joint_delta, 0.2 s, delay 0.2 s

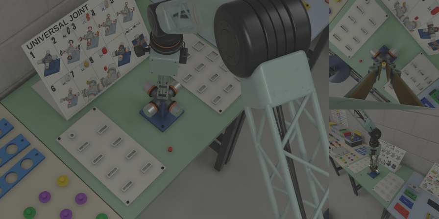R joints 25 48 90 0 42 118, 810 -360 139, 0 0 -100, 60 -80 0, 14. Torso joints 166. Base. Camera 293 255 1359, 33 -40 -86, -74 -68 3

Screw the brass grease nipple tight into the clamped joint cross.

R499500499498501874498 B500500500
